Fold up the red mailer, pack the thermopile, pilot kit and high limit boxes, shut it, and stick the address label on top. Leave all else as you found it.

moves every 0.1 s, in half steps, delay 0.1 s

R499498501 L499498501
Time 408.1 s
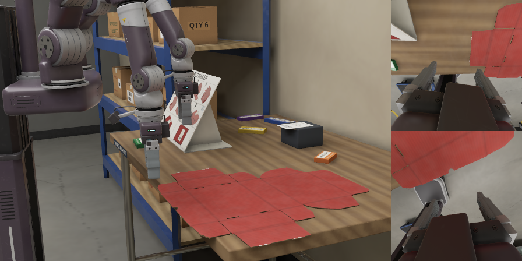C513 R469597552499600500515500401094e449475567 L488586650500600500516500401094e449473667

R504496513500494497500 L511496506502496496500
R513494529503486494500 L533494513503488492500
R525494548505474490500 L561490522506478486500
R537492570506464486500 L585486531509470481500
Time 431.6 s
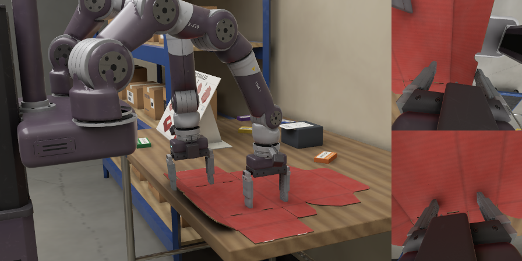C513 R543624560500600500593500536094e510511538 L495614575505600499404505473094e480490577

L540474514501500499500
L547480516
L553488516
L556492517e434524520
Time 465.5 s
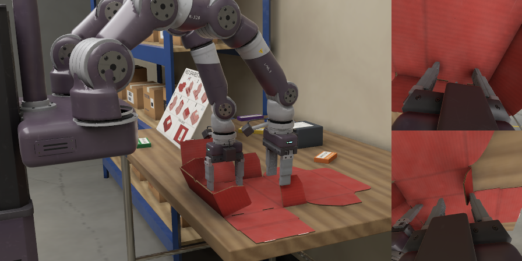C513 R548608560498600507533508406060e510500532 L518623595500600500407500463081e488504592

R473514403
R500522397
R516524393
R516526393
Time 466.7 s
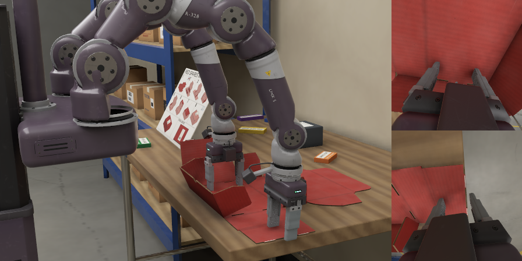C513 R544624514494600504541506409060e517505507 L518623595500600500407500463081e488504592

R501500501500500500500
hold
hold
R501502501
R501506501
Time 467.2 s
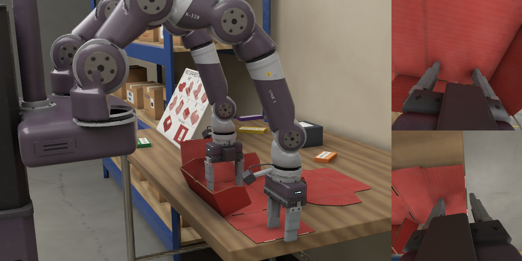C513 R544624514494600504541506409060e517505507 L518623595500600500407500463081e488504592

R501510501
R501500501 L501500501500500500500
hold
hold
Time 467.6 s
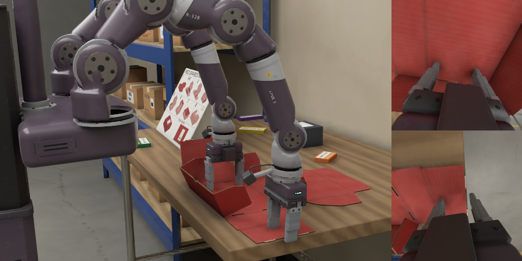C513 R545624514494600505541507409060e517505507 L518623595500600500407500464081e488504592

hold
hold
hold
R494498505500496500500
R491496508499494499500
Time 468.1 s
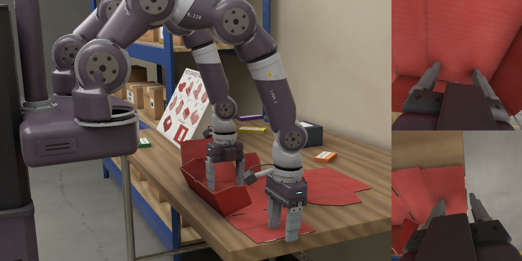C513 R545624514494600504541507409060e517505508 L518623595500600500407500464081e488504592

R491498511
R492498512499498501500
R492496512
R495490510500500500500
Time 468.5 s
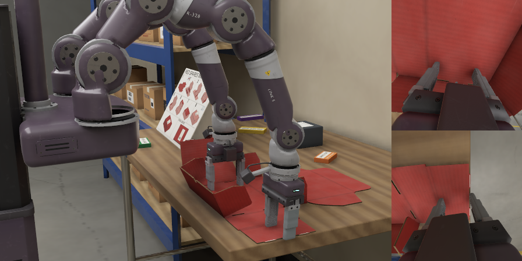C513 R544624516494600503543506410060e516505509 L518623595500600500407500463081e488504592

R494482508
R495476507
R495472510
R494468511
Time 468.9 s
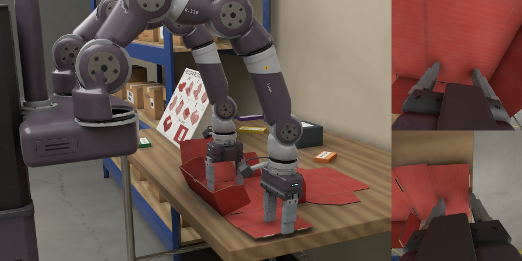C513 R543621517494600503543505410060e515502510 L518623595500600500407500463081e488503592

R494464517
R494468517
R502498493
R510532466
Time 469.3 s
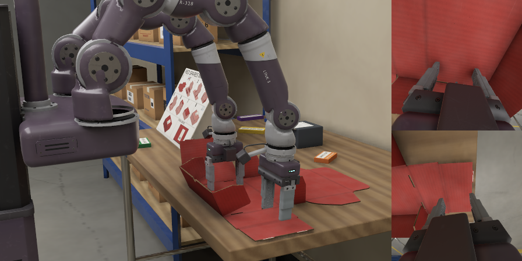C513 R542614521494600503543505410060e512496512 L518623595500600500407500463081e488504592

R510548466
R505546482
R500528500
R495506510
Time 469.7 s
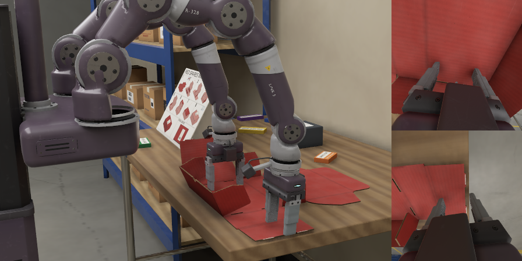C513 R544623515493600503543506410060e516504509 L518623595500600500407500463081e488503592

R494484511
R494468511
R494460514
R491458519
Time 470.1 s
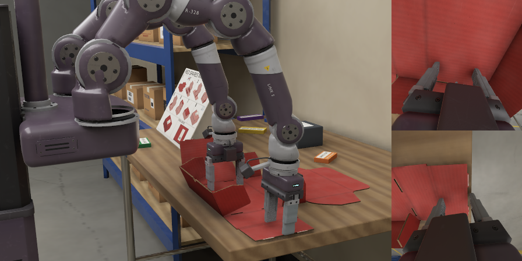C513 R543619517494600503543506410060e514499510 L518623595500600500407500463081e488504592

R488460525
R486462532
R484470536
R486480535503502500484
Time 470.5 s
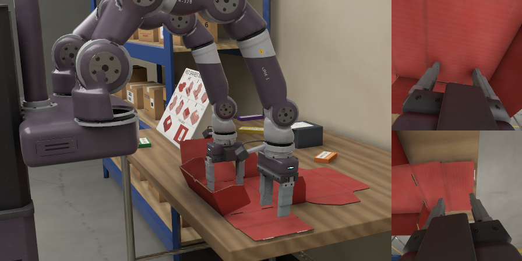C513 R541612522494600503543505410060e511494513 L518623595500600500407500463081e488504592

R498490513514510501500
R509496489524516502500
R509500483518514502500
R503500492508506500500
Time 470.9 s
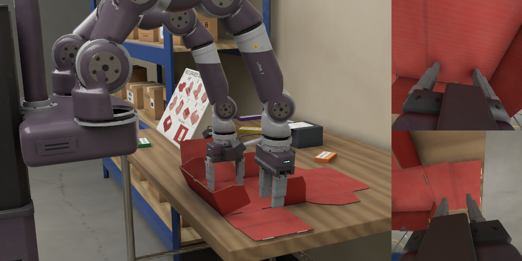C513 R541609525494599512537514408044e510492511 L518623595501600500407500463081e488504592

R499498499
R499498501500500500460
R499498501500500500460
R497498500500500500474
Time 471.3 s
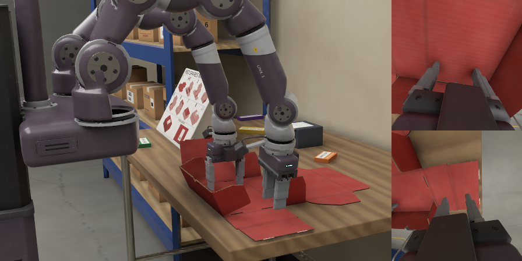C513 R541610524494598516535517408010e511493509 L518623595500600500407500463081e488504592

R497498500
hold
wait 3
R494498500
R493496498
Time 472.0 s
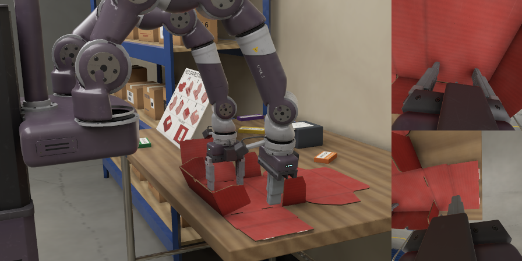C513 R541609524494598516535517408000e510493509 L518623595500600500407500463081e488504592

hold
hold
hold
L497506500
L497510500
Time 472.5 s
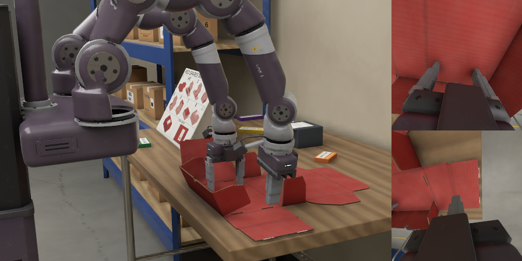C513 R541609524494598516535517408000e510492509 L518623595500600500407500463081e488504592

L497516500
L497522500
L497524500
L497526500
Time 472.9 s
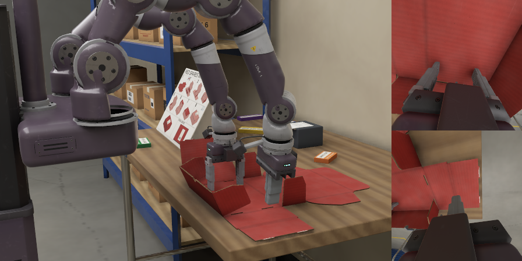C513 R540609524494598516535517408000e510493509 L518623595500600500407501463081e488504592

hold
hold
R506506495494496500520
R509514486489492500540 L497528500
R514522479486488499540
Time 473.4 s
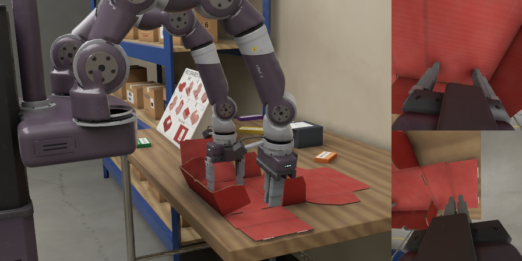C513 R541610523494599514537515408024e511493509 L518623595500600500407501463081e488504592

R517530474483488499521
R514544471487492498500
R512556475494496500500 L497526500
R506550486497498500500
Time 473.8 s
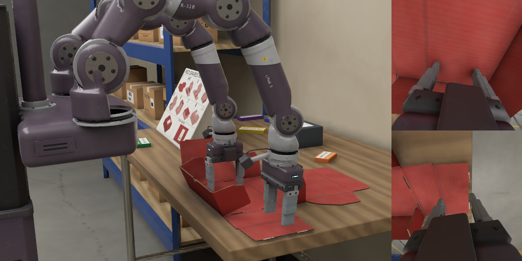C513 R543618517494600504543507410060e515499510 L518623595501600500407501463081e488504592

R503534497
R500516503
hold
hold
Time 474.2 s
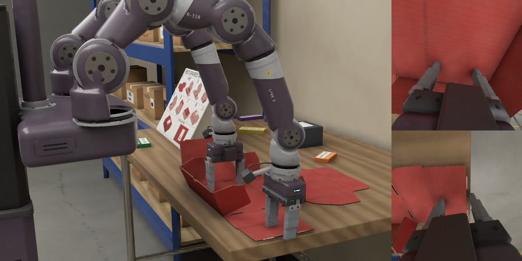C513 R544624516494600503544506410060e517505509 L518623595500600500407501463081e488504592

R498500504
R497500508
R498500513
R497500514
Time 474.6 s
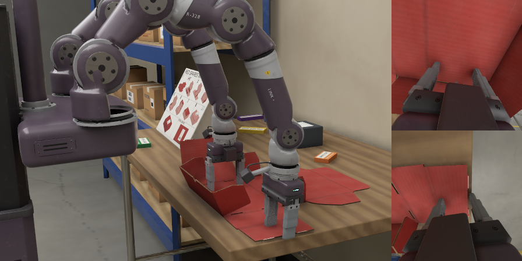C513 R543624517494600503544506410060e517505510 L518623595500600500407501463081e488504592

R498496513
R497490511
R497480511
R497474514
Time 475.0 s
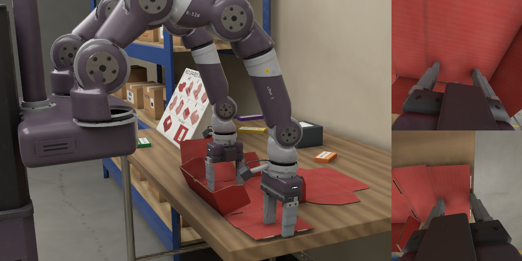C513 R543622518495600503543505410061e516503511 L518623595500600501407501463081e488504592

R495472515
R493470520
R493468525
R492470527
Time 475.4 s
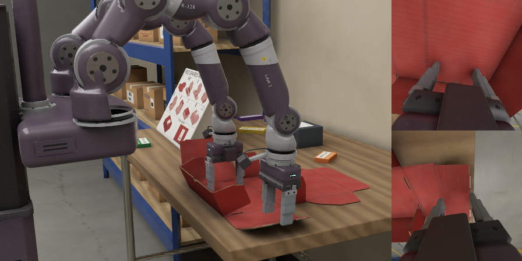C513 R543616519495600502543504410062e514499512 L518623595500600500407500463081e488504592

R500500503 L497528500
R511536476
R513554472
R508550485
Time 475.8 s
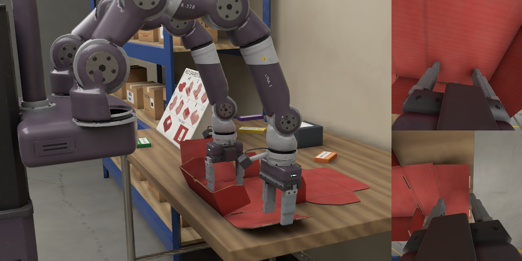C513 R543620517494600503544505410060e516501510 L518623595501600500407501463081e488504592

R501528501
R497506511
R498484513
R500472511
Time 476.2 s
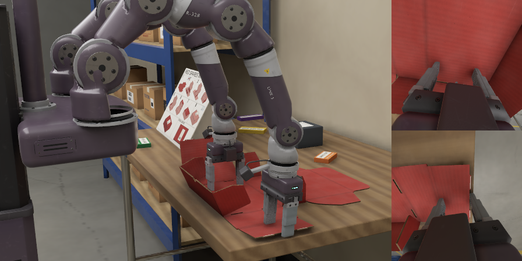C513 R543622518494600503544506410060e516503511 L518623595500600500407501463081e488504592

R496464517
R493460522
R490460531
R488464538
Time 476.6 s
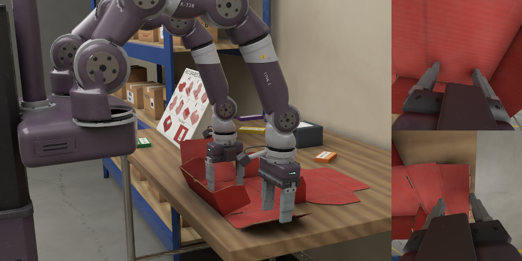C513 R542614520494600503543505410061e514498512 L518623595500600500407500463081e488504592

R487472542
R488484541504500502483
R499494517515510502500
R510498491524516502500
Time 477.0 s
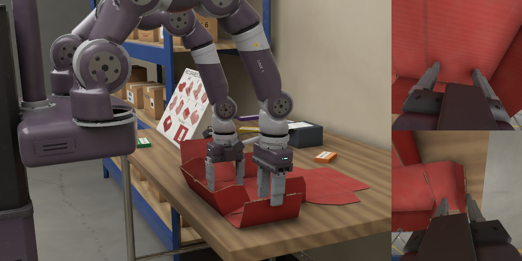C513 R540609528494600507541509409044e510492514 L518623595501600500407501463081e488504592

R512500486518512502500
hold
R503500503501502501500
R501500504500500500460
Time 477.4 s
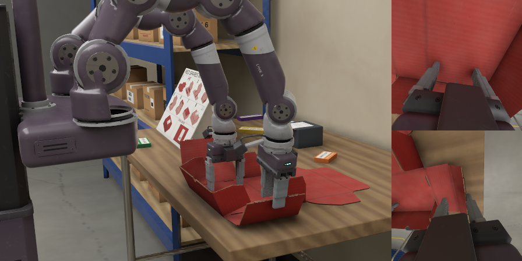C513 R541609526494599516536517408044e511493510 L518623595500600500407501463081e488504592

R501502501500500500460
R501502501500500500477
hold
hold
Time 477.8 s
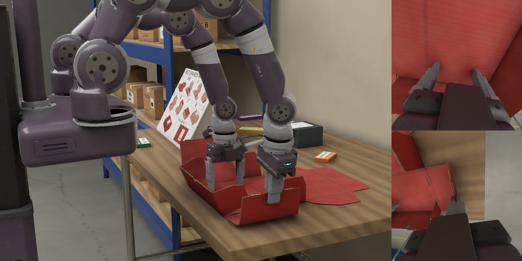C513 R541609526494598517535518408001e511493510 L518623595501600500407501463081e488504592

hold
R501492501493500498500
R500484506489500497500
R498474510487498495500
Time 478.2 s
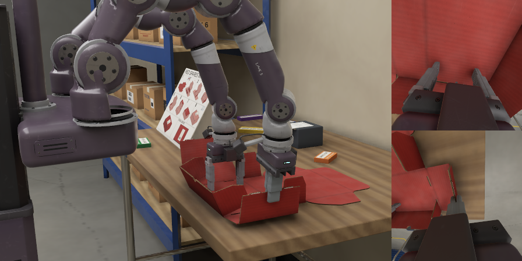C513 R541608526495599515535516408001e511492510 L518623595500600500407500463081e488504592

R497468514487498495500
R493464520485498495500
R492462527483498494500
R490460534480498493500
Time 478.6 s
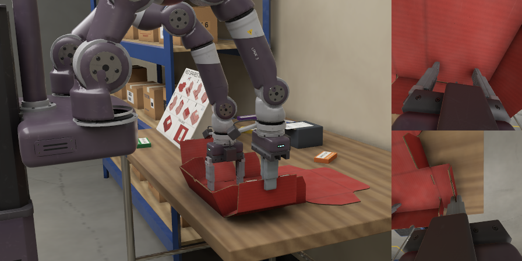C513 R539601530499600504535505407001e507486515 L518623595500600500407500463081e488504592

R487462539478498493500
R484466545476498492500
R482472549473498492500
R481478553473498492500
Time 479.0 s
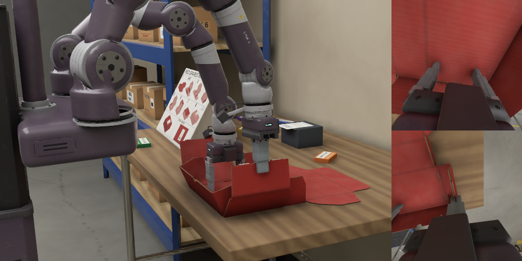C513 R536594540506599486535485407001e498481527 L518623595500600500407500464081e488504592

R479480554473498492500
R479486551476498495500
R481492544480498493500
R489496526489498497500
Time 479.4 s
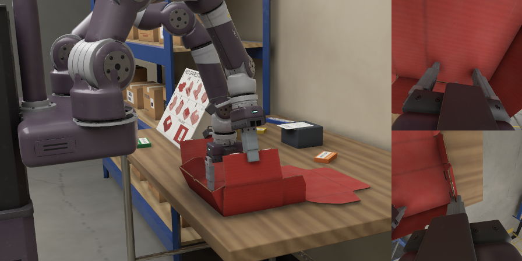C513 R532591550512594469533467412001e494484538 L518623595501600500407501464081e488504592

R494496511
L499526501
hold
R500498497501498501520
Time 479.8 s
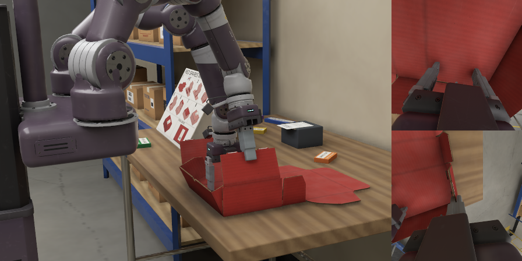C513 R531591551513594468533466412001e493485539 L518623595501600500407500464081e488504592

R510498475514498506500
R519494453528498513538
R524480443536500516500
R525468450539496516510
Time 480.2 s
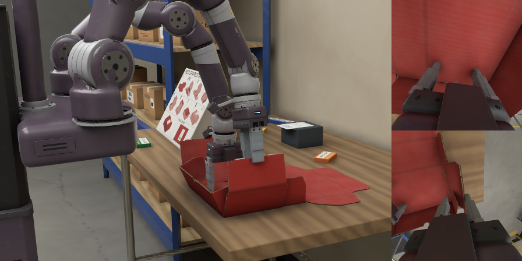C513 R533591544507598481535480409039e495481532 L518623595501600500407500464081e488504592

R531470480528476513500 L496528501
R535482511514454506509
R540502531504440502500
R545514537501434501509
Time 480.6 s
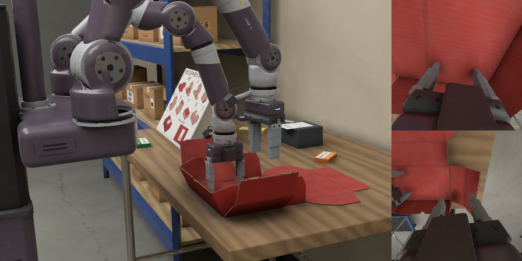C513 R541586543500600500561500421058e500477522 L518623595501600500407501464081e488504592

R549522539500432500500
R551526538500432500509
R549526536499430499500
R547526533499430499507
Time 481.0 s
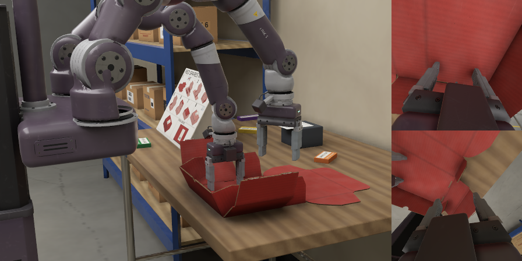C513 R550590549499600500589501455076e506484526 L518623595501600500407501464081e488504592

R540528526501432499500
R535530520501432499508
R530530515500432497500
R526536514500434497500
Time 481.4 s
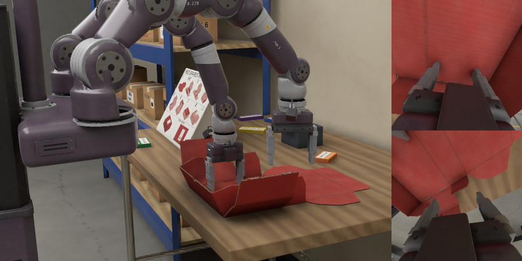C513 R558596554499600500600501504091e512493530 L518623595501600500407501464081e488504592

R517554509499450499500
R508568503499472499500
R500570500501488499500
R496558498501496499500
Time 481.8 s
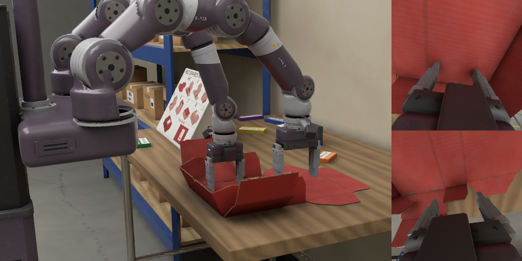C513 R561607555499600499594501535091e516503532 L518623595501600500407501464081e488504592

R497536500
hold
hold
hold
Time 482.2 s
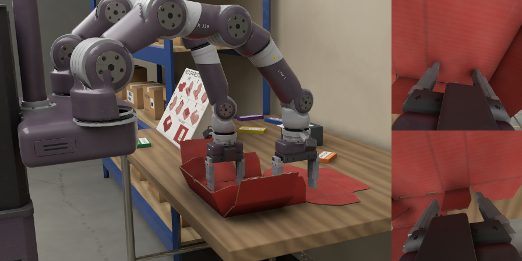C513 R560613555500600500593500536091e517508532 L518623595501600500407501464081e488504592

hold
hold
R503502503
R506504503
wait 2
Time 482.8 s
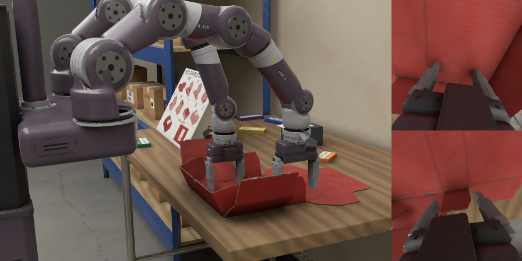C513 R561614555500600500593500536091e517509533 L518623595501600500407501464081e488504592

R485494495500502500500
R471490492
R471482492
R476476492
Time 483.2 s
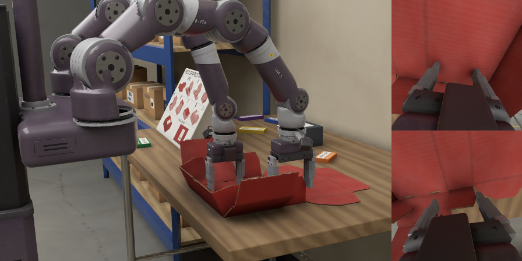C513 R557612554501600500594499535092e516506532 L518623595500600500407500464081e488504592

R471476489e481468491
R464476487e476468492
R457480485
R453484484
